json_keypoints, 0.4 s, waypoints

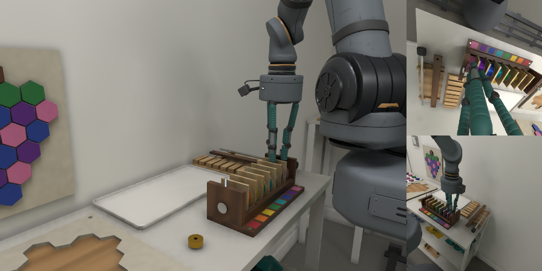R 345 -49 94, 0 0 -100, -88 48 0, 24. Base. Camera 53 609 308, 61 -76 -23, -78 -63 0
{"arm": {"points": [343.9, -49.4, 213.7, 363.9, -60.0, 93.8, 325.2, -38.8, 93.6]}, "base": [0.0, 0.0, 0.000]}

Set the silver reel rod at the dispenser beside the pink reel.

{"arm": {"points": [365.1, -77.2, 270.5, 386.7, -81.4, 150.5, 343.5, -72.3, 150.5]}}
